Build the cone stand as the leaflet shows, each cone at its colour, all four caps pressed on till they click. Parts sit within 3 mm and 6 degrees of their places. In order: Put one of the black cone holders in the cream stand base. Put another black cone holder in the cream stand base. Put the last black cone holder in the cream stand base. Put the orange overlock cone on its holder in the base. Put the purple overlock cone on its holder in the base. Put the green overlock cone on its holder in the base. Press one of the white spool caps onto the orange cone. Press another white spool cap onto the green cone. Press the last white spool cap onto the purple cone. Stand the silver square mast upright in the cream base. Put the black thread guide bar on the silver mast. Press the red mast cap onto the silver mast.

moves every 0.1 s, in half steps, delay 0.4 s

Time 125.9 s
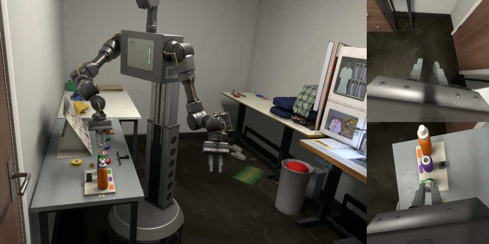C518 R411649575517591462408500460015e363579652 L549644523502577436400500497028e532619624

hold
hold
hold
R500512500
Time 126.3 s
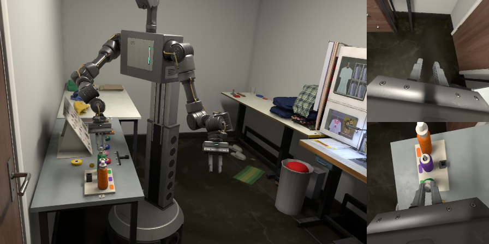C518 R411652575517591461408500460015e363580652 L548644523502577436400500497028e532619624

R500524500
R500530500
R500536500
R500538500
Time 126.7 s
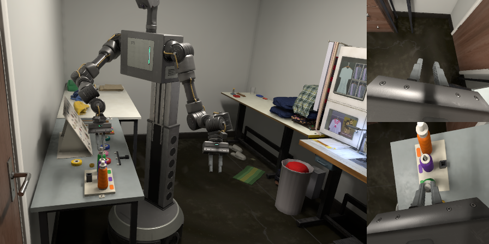C518 R411652575517591461408500460015e363580652 L549644523502577436400500497028e532619624

hold
hold
hold
R500538500 L501502494
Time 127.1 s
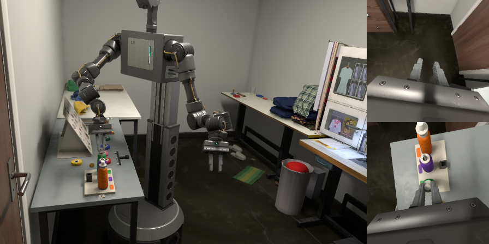C518 R411653575517590460408500460015e364581653 L549644524502576435400500497028e532619625

L499502493
R500532500
R500522500
R500512500
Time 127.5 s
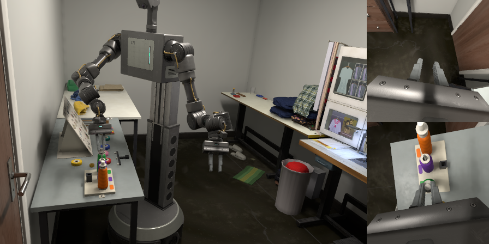C518 R411654575517590459408500460015e363581653 L549644524502576435400500497028e532619625

R500500500 L499502496
R500496500
R500494500
hold
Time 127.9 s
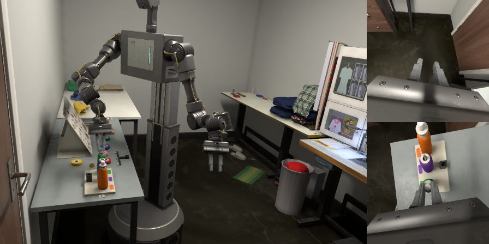C518 R411654575517590460408500460015e363581653 L549644524502576435400500497028e532619624

hold
hold
R500496500500500500513
R500500500
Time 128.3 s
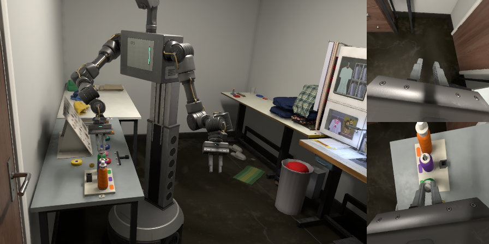C518 R411654575517591461409500460015e363580652 L549644523502577436400500497028e532619624

hold
hold
hold
hold
hold
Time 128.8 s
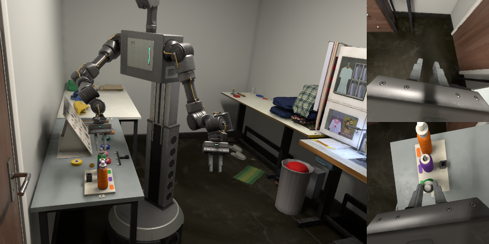C518 R411653575517591461408500460026e364580652 L549644523502577436400500497028e532619624

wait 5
R498478510
R492460522
R480462548500504500500
R469480575500508500500
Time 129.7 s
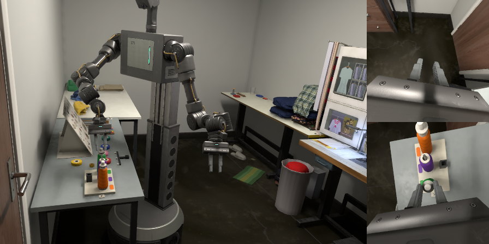C518 R411654575517591462408500460028e364580652 L549644523502577436400500497028e532619624

R463498593500510500500
R464510600500512500503
R462516602500512500500
R464516600500512500500
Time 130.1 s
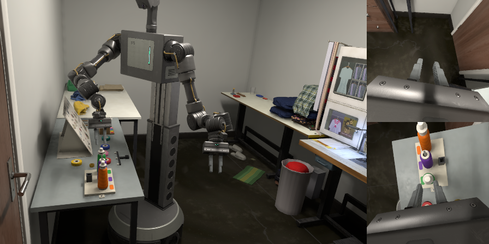C518 R409647582516591461408500461028e358579654 L549644523502577436400500497028e532619624

R462516599502512499500
R461516600502514499500
R458516600500514500500
R458514597500514500500
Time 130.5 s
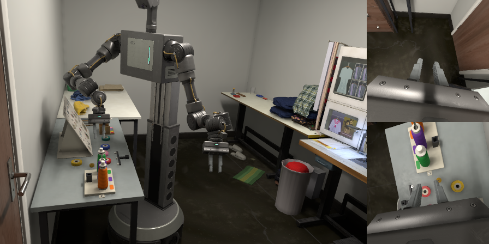C518 R402648599513590459405500468031e346585668 L548644523502577436400500497028e532619624

R462512586501512502503
R469510570501510502500
R483506540502506499500
hold
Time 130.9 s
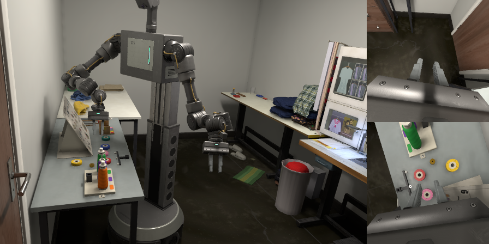C518 R394651620510590458403500477031e336590685 L549644523502577436400500497028e532619624

hold
R502500499
hold
hold
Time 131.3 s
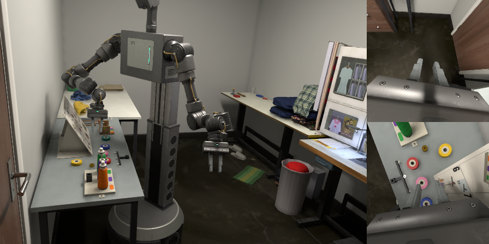C518 R388653635507591458401500485034e331591699 L549644523502577436400500497028e532619624

hold
B500500496
B500500484
B500500467
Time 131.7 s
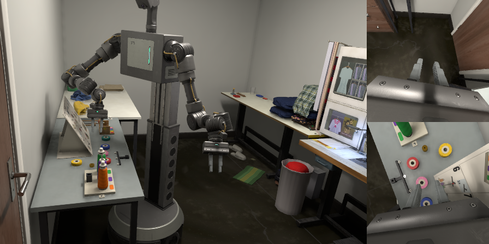C518 R388653634507591458401500484034e331591699 L549644523502577436400500497028e532619624

R497500503 L496498498 B500500451
L494498499 B500500440
L494498502 B500500435
B500500435
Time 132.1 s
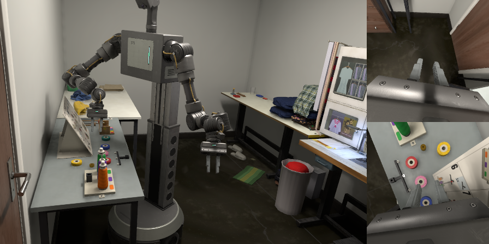C518 R387653637505591458401500488034e331591701 L543644520500577436400500500028e531619623

L500500500 B500500440
B500500449
L503500500 B500500463
B500500480
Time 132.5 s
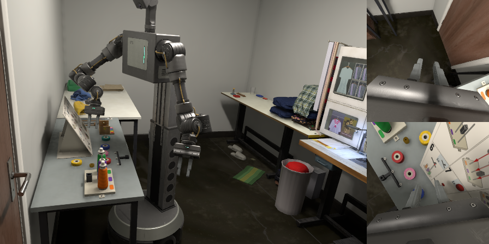C518 R377653650499591458400500503034e333591724 L513644510490577437401500516028e516619612

R502500499 L504500499
L506500498
L504500499
hold
